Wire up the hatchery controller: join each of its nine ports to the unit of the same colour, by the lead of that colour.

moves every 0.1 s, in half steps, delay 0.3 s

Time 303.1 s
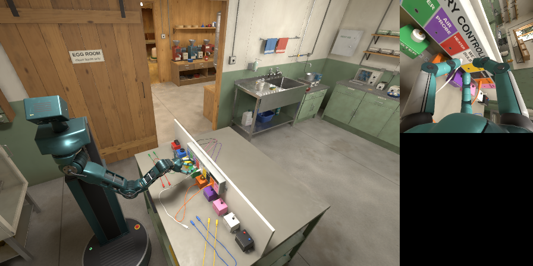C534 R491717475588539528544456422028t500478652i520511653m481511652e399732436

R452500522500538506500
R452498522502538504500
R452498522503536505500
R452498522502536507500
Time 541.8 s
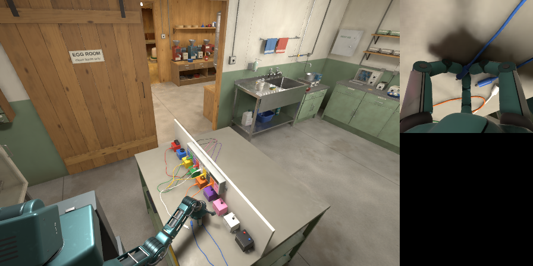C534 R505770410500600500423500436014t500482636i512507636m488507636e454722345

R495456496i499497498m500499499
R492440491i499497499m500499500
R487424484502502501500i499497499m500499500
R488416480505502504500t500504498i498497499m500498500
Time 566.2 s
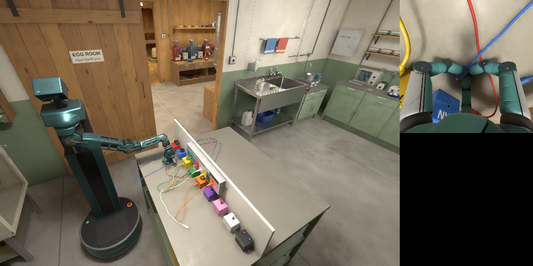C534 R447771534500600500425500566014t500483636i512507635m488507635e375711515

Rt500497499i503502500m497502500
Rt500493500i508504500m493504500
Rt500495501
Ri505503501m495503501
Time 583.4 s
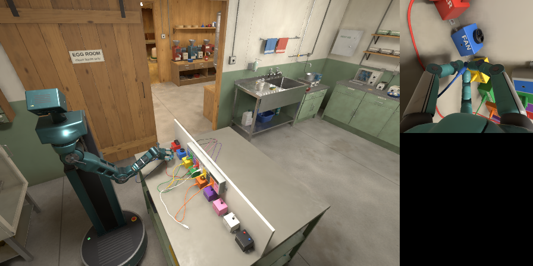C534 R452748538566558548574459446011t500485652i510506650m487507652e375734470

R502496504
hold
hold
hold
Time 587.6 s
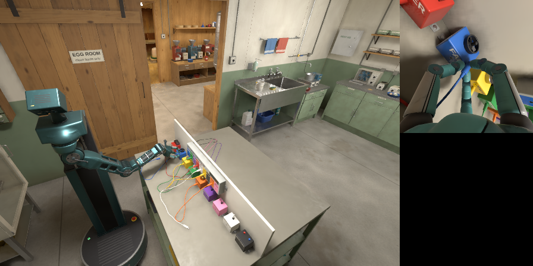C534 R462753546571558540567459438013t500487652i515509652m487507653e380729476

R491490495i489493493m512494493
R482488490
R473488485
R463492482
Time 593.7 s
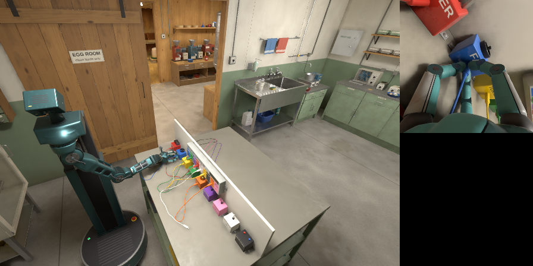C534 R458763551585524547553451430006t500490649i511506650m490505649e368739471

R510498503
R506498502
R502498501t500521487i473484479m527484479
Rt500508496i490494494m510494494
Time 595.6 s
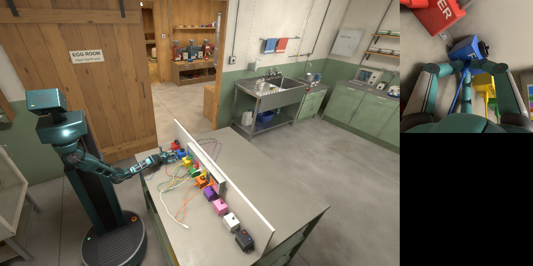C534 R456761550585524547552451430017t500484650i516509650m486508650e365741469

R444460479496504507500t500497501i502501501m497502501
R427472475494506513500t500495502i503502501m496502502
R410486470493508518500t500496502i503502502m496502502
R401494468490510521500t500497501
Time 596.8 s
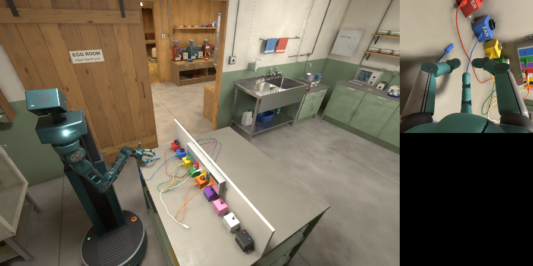C534 R408752532579555529555458428027t500478652i519511652m481511652e342750458

hold
hold
hold
B496500500
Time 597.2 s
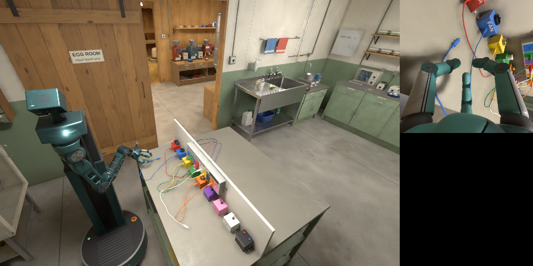C534 R406752531577557528556459428027t500478652i519511652m481511652e341750458

B487500501
B479500501
B481500501
hold
hold
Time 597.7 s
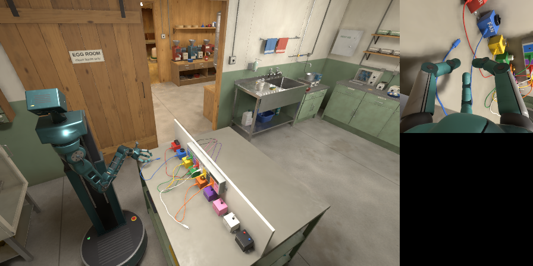C534 R404752534577558528556459428027t500478652i519511652m481511652e339750462

hold
R504500493
hold
hold
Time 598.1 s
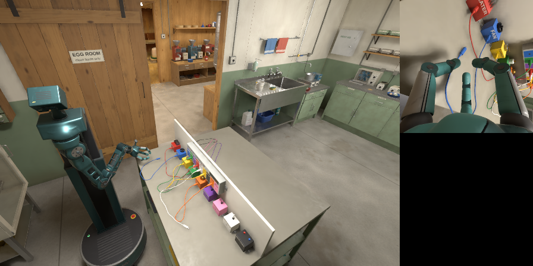C534 R402752538577557528556459428027t500478652i519511652m481511652e338750464

hold
hold
hold
hold
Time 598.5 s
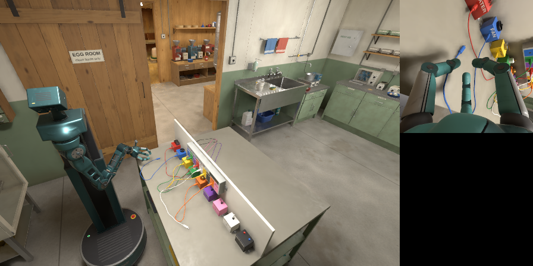C534 R402752538577557528556459428027t500478652i519511652m481511652e338750464

hold
hold
hold
R503500500
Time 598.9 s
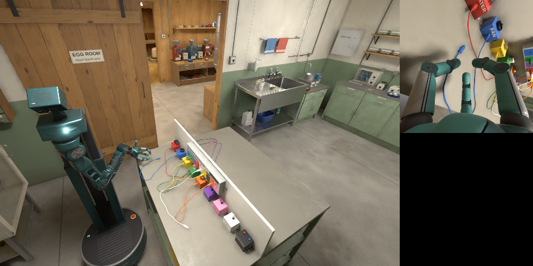C534 R402752537577557528556459428027t500478652i519511652m481511652e338750464

R512506505500498500500
R522512511500496500500
R537520518500494500500
R550528524500492500500
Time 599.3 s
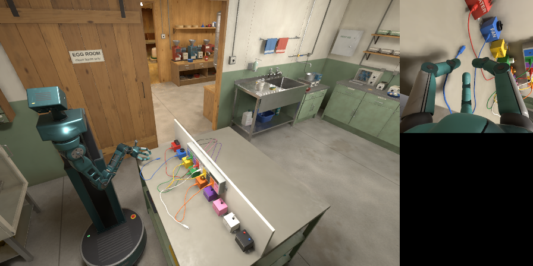C534 R403752538577557528557459428027t500478652i519511652m481511652e338750464

R553532527500492500500
R547530525500492500500
R537528518
R525526511501496498500
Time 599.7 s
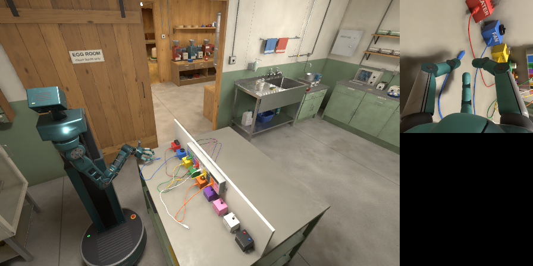C534 R411757542576557531560459431027t500478652i519511652m481511652e343749467

R513518506
R506514502
R502512501
R500514500t500503500i498499500m502499500
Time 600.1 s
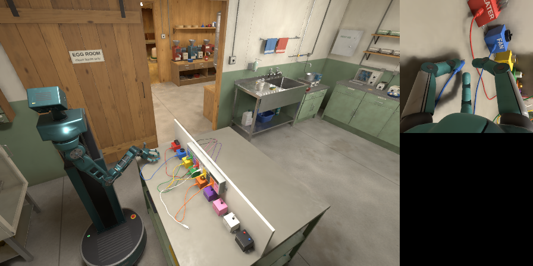C534 R418763546575557534562459433027t500478652i519511652m481511652e345748468

R500510500t500508500i493496500m507496500
R500508500t500502500i499499500m502499500
R500508500t500503499i495497498m505497498
Rt500503499i495497498m505497498
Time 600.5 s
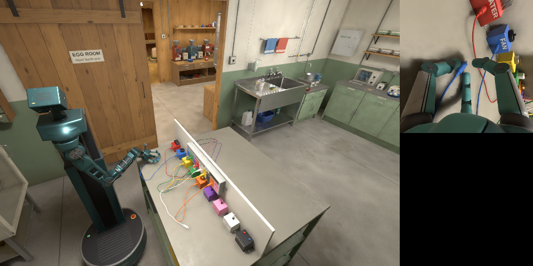C534 R419765546575557535562459433026t500479652i519511652m481511652e345748468

R500506500499500502500
Rm503498499
hold
R501502498
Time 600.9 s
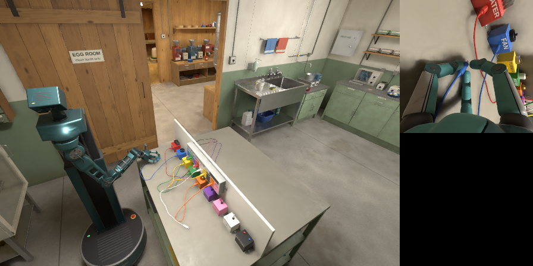C534 R419766546575557535562459433013t500485651i512507651m487507651e345748468

hold
R500500500
hold
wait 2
R500498500
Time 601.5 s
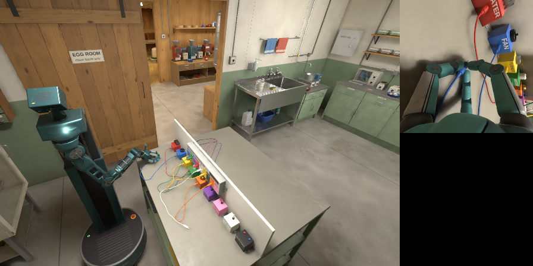C534 R419766546575557534562459433011t500485652i510506650m487507652e345748468

R501496498
R500492500
R500490500
R500486500
R500482500
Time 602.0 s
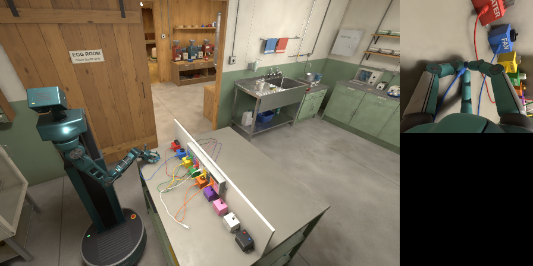C534 R419766546574557534562459433011t500485652i510506650m487507652e345748468

R500476500
R500470500
R501458498
R508448497
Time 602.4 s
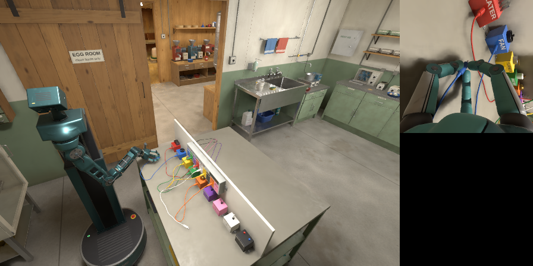C534 R419762546575557534562459433011t500485652i510506650m487507652e346747469

R526450488
R547460479500498500500
R571472469500496500500
R592482460500496500500
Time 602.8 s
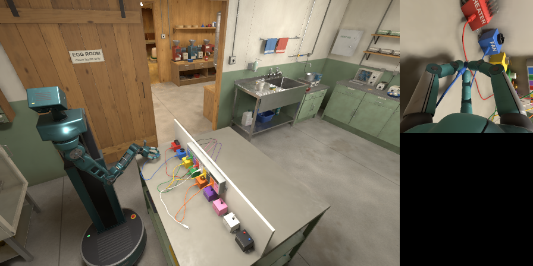C534 R420753546574557535562459433011t500485652i510506650m487507652e350746472

R601490455500496500500
R603492454500496500500
R603494454500494500500
R597494457
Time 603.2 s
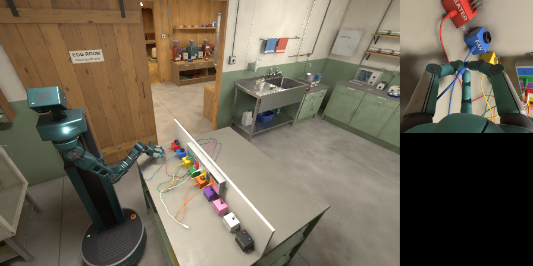C534 R436748539574557536564459435011t500485652i510506650m487507652e362742472

R582494462500496500500
R562494471
R534496485
hold
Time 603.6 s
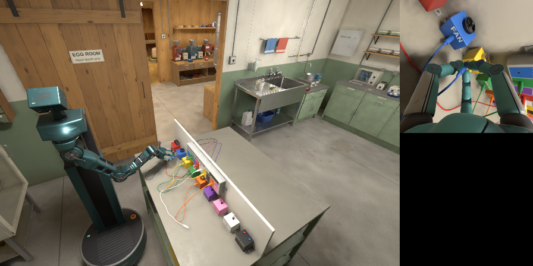C534 R457747530572557539566459437011t500485652i510506650m487507652e375735470

hold
hold
hold
hold
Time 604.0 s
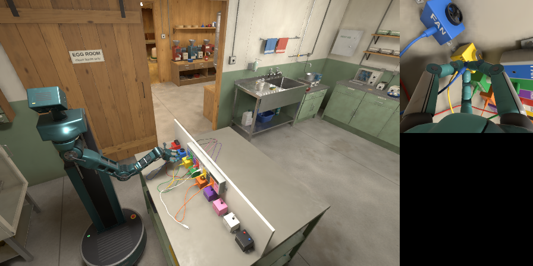C534 R464746527572557540567459438011t500485652i510506650m487507652e378733470

R507502504
R515504507
R524504512
R528508516
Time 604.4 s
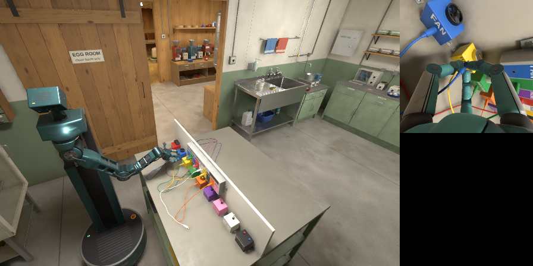C534 R464746527572557540567459438011t500485652i510506650m487507652e378732470

R530508517
R524512512
R515508507
R507506504
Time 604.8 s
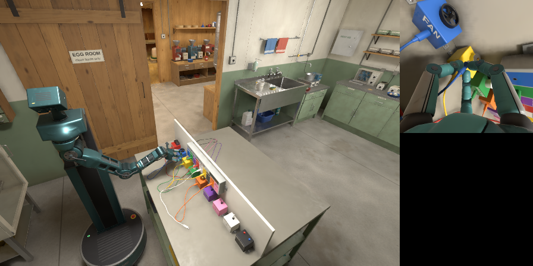C534 R469748530572557540567459438011t500485652i510506650m487507652e381730471

R503506503
R500508500
R500510500t500503499m502498499
R500508500
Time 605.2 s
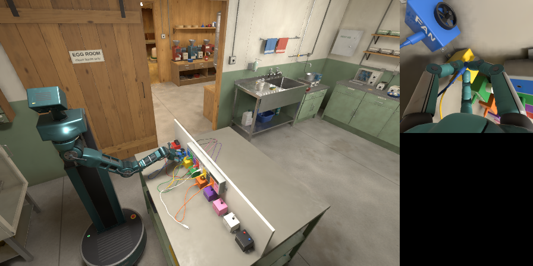C534 R472750532572557540567459438011t500485652i510506650m487507652e384727473

R498506499
R498504499
hold
Rt500501499
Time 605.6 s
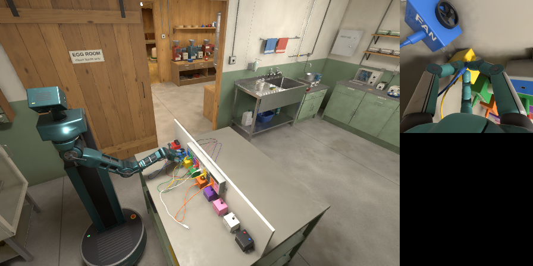C534 R472751532572557540567459438011t500486652i510506650m487508652e383727473

R497508497t500501500m501499500
R494510498t500499500m499500500
R491512495t500498500i501501500m499501500
R491516495
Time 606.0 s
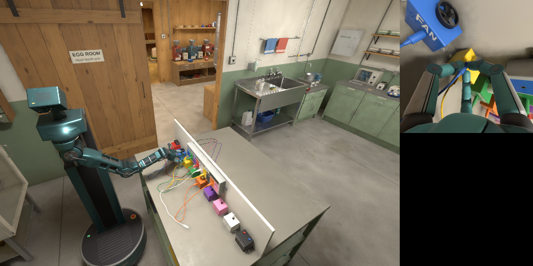C534 R472751532572557540567459438011t500486651i510506650m487508652e383727472

R495512496
R497508497
Rt500501500
hold
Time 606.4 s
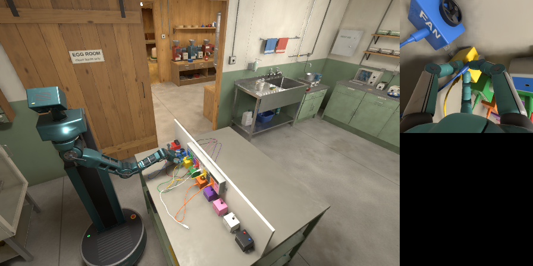C534 R471752531572557540567459438015t500484652i513508651m486508652e382729472

Ri497498498
hold
Ri496498498
Ri495497498
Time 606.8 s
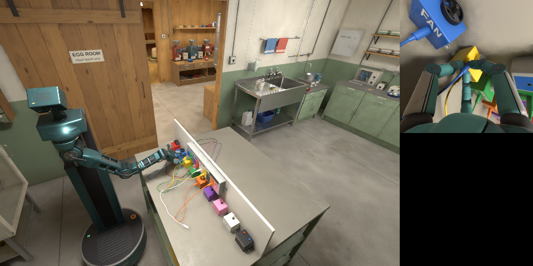C534 R470753531572557540567459438015t500484652i514508651m486508652e382729472

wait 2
Rt500498501i499500501m499501501
Ri502501501m503498501
R500500500i502501501
Rm505497500
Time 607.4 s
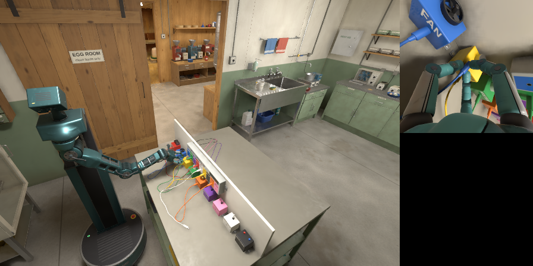C534 R470753531572557540567459438016t500484652i514508651m486508652e382729472

Rm505497500
R500496500m506497499
R499494502m506496499
R496492499t500503499i497498499m505497497
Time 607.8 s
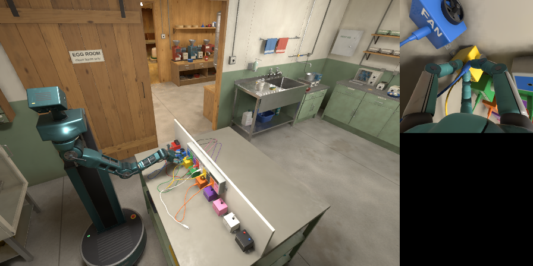C534 R470753531572557540567459438016t500483653i516509652m488507653e382729472

R491490495t500510495i489494494m510494493
R482488490t500516492i482490490m516491488
R473488485i486492492m514491490
R463492479t500512495i491495495m511493493
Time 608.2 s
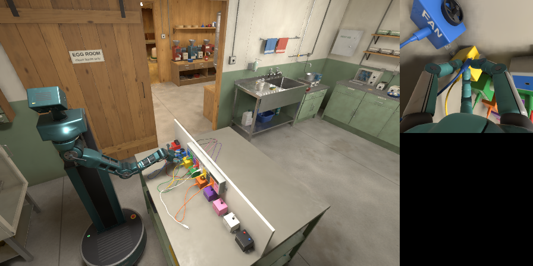C534 R469751530572557540567459438010t500483652i513508651m493504652e381730471

R460496479i492495496m510493494
R473500485m510493494
Ri492494495m510493493
Ri492494495m510492493
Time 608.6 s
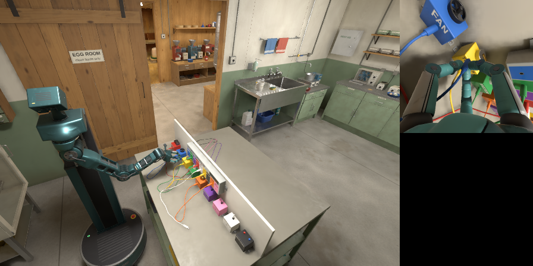C534 R462750526572557540567459438008t500484652i511507650m494504651e376734469

Rt500512494i492494495m510492493
R500500500i492494495m510492493
Ri492494495m510492493
R494494498t500518490i485489490m517488487
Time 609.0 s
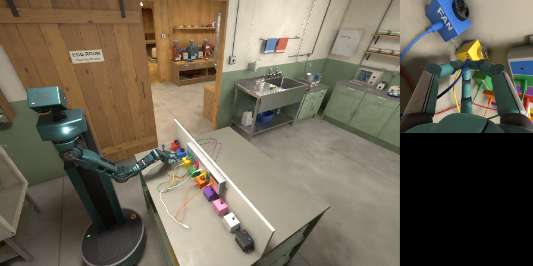C534 R461750526572557540567459438008t500484652i511507651m494504651e375735468

R488486492t500524486i478485484m524484480
R480472486t500524485i477485482m524483479
R480458477503500497500i478485483m523484480
R492442469505500491500i478485483m523484480
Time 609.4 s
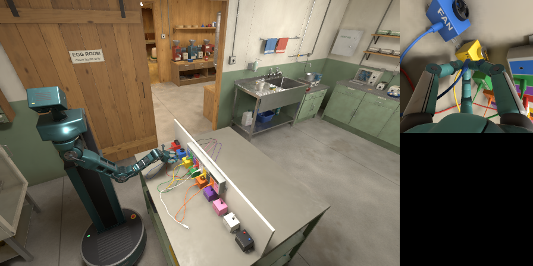C534 R460748525572557540567459438006t500485652i511506650m494503651e375736468

R516432463509500484500i478485483m522484480
R537428460511500478500i478485483m522483481
R551428459514500475500i478485483m522483481
R554442462512500476500i478484483m522483481
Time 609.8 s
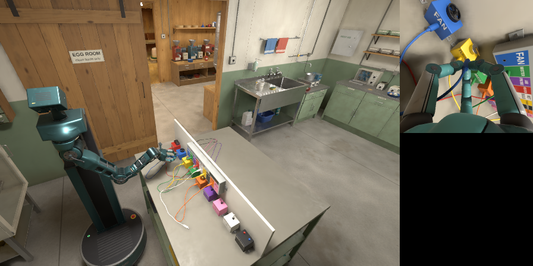C534 R459737519575551542564457436006t500485651i511506650m495503651e375736465

R547468472510500482500i478484483m522483481
R536496486508500488500i478484483m522483481
R525520498i478484483m521483481
R519530506500500497500i478484483m521483481
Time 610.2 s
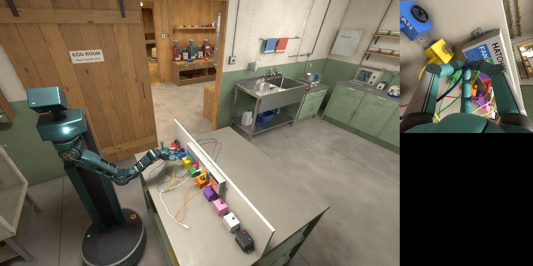C534 R468725512581536545558454433006t500485651i511506650m495503651e379734462

R513526506i478484483m521483481
R507516504i478484483m521483481
Ri479484482m521482481
R499500502t500524485i479484482m521482481
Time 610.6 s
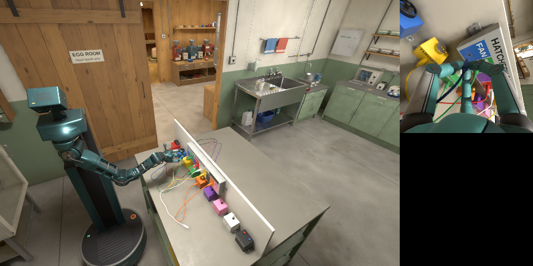C534 R474729512583532546556453432006t500485651i511506650m495503651e379734460

Ri479484482m521482481
Ri479484483m521482481
R500500500i479483483m520482482
Ri479483483m520482482
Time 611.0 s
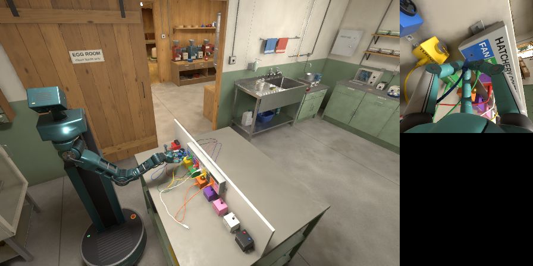C534 R474730512583532546556453432006t500485651i511506650m495503651e379734461

Ri479483483m520482482
Ri479483483m520482482
R503500500t500525485i479483483m520482482
R507500501501502498500i479483483m520482482
R513500503503504497500i479483483m520482482
R516502506504504495500t500525484i479483483m520482482
R516500506501504496500i480483483m520482482
R515500505500504497500i480483483m519482482
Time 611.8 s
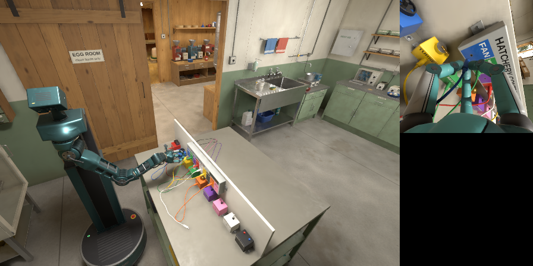C534 R476730512584531545555453431006t500485651i511506650m495503651e380734461

R513500506501502498500i480483483m519482482
R510500506i480483483m519482482
R509498505i480483483m519482482
R509498505t500527483i478482482m521481481
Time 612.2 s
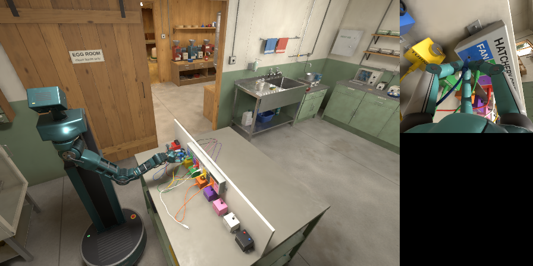C534 R479730514586528543552452429005t500485651i511506650m495503651e381733462

Rt500529480i475480478m524479477
R507502504t500532477i472479473m527478472
Rt500533475i470478471m529477470
Ri470478472m528477471
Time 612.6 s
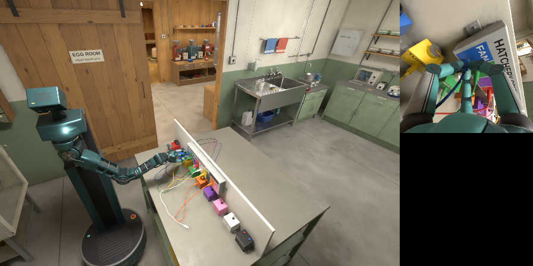C534 R480730514585528544552452429005t500486651i511506650m495503651e382732462

Rt500531478i470478471m528477471
Ri470478471m528477471
R506504502i470478471m528477471
R510504503i470478471m528477471
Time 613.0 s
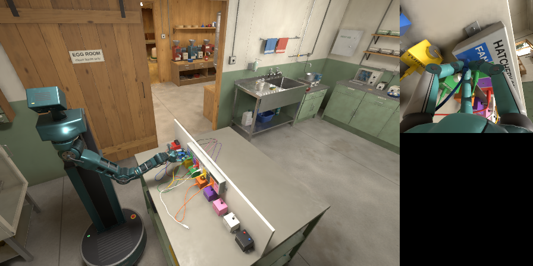C534 R480730515586528544552452429005t500486650i511506650m495503650e382732462

R512504505i470478471m528477471
R512504505t500529480i466481469m534481465
hold
hold
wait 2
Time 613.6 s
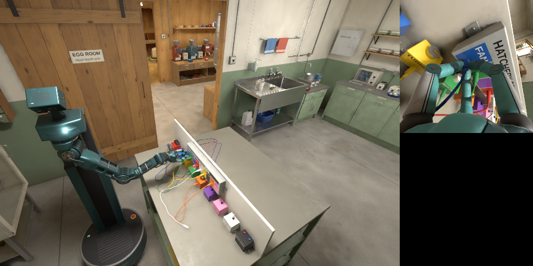C534 R481730515585528544552452429004t500486650i511506650m496503650e382731462

R513508503501500498500
R516510503501498496500
R519510506501498496500
R520508507503498497500
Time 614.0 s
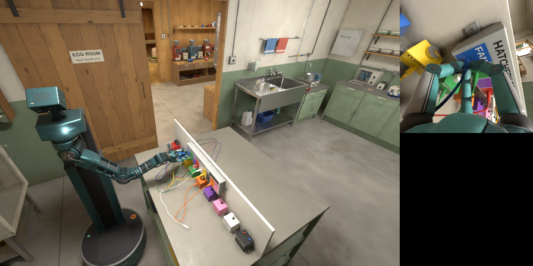C534 R481730515585527544552452429004t500486650i511506650m496502649e382732462

R525508508503498497500m532482467
R528508511501498496500
R529508512501498496500
R518502516t500525483i469482472m525485474
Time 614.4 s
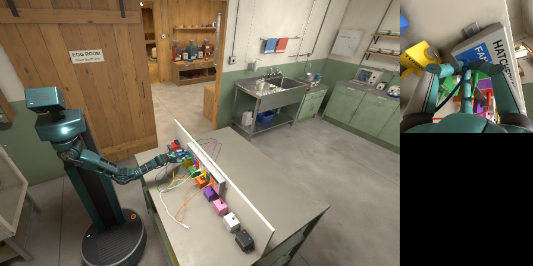C534 R481730515585523547552452429003t500486650i511506650m497502648e382732462

R507496511501498498500
Rt500497504i502501505m489506508
Ri502501504
Rt500500503
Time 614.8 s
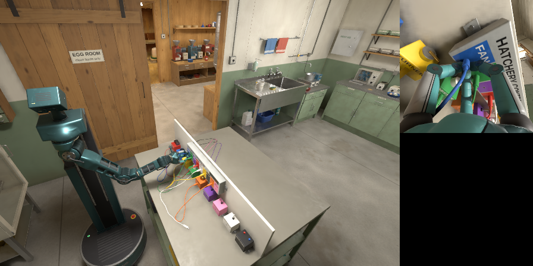C534 R485732515585521548552452429000t500490649i509505648m502499645e384730461

R510496513t500504500i500500502
Rt500505500i500500502m497502501
Rt500506500i499499502
Rt500506499
